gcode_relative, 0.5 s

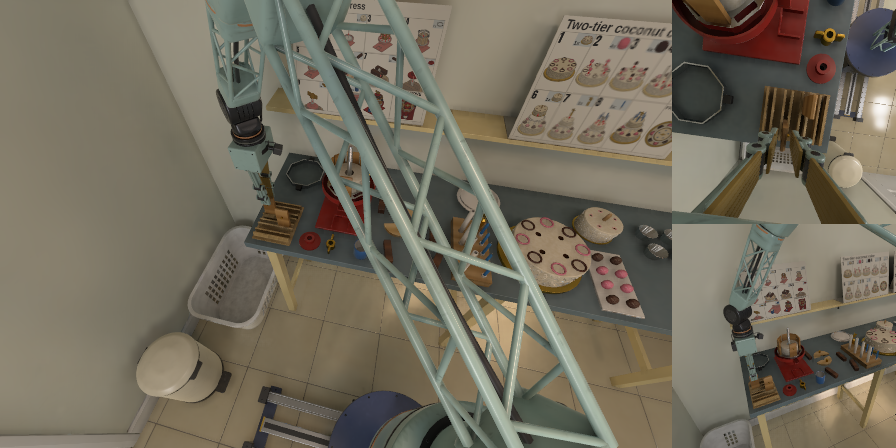R 634 604 120, 0 0 -100, -100 0 0, 25. Base. Camera 52 227 844, 58 13 -81, 22 -97 0

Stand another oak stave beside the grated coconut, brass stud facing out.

G91 G1 X0.7 Y-0.4 Z-7.2 A-0.1 B0.1 C0.0 S0.0
